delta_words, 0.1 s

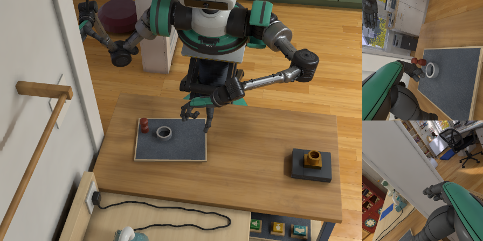R -362 1168 1367, 60 25 -76, -78 -3 -63, 96, tips 15 -12 123, 21 106 124, 4 106 125, -13 107 122, -28 104 102. L 20 1314 1116, -29 88 -37, 79 0 -62, 77, tips 15 -1 124, 24 -93 126, 6 -93 125, -10 -40 66, -22 -39 60. Base. Camera 1434, -2 76 65, 100 3 0

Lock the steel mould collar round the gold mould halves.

R right 0 L left 53 down 12 away 13 cw 4t500500500i500500500m500500500r500500500l500500500 B500500500
